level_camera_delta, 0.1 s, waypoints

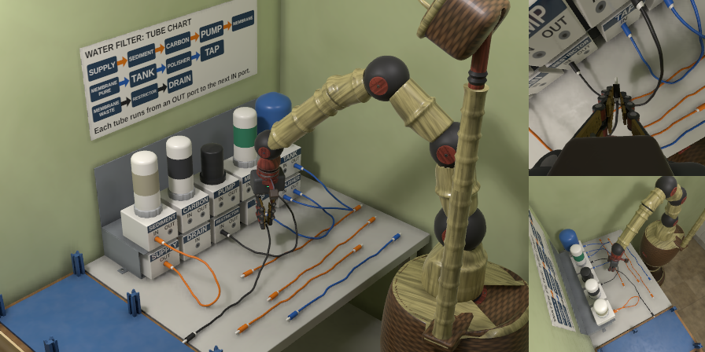R 4 1304 1997, -3 99 16, 97 -1 25, 12. Camera 1418, 0 50 87, 100 0 0

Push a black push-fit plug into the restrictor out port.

R472535521500453501488
